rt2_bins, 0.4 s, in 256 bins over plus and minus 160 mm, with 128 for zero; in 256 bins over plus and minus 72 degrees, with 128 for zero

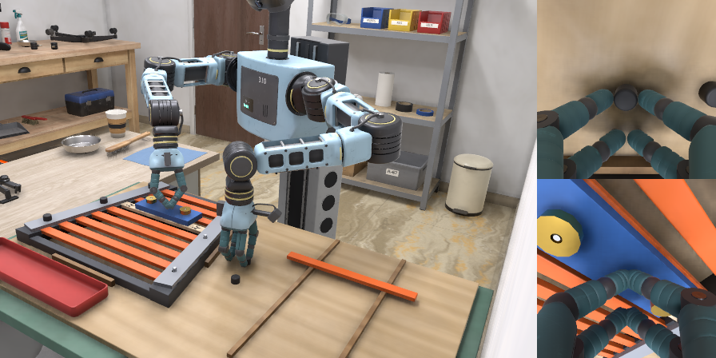R 477 168 75, 13 35 -93, -94 34 0, 0, tips 19 -2 129, 19 6 129, -19 4 130, -19 -4 130. L 418 399 29, -1 1 -100, 79 61 0, 19, tips 19 17 131, 19 -18 131, -19 -8 129, -19 9 129. Base. Camera 903 1178 587, -54 -75 -38, -82 57 4

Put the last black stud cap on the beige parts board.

0 128 128 128 128 128 128 254 128 128 128 128 128 128 128 128 128 128 128 128 119 99 170 128 128 128 194 128 130 128 128 128 128 128 120 130 128 135 129 128 128 128
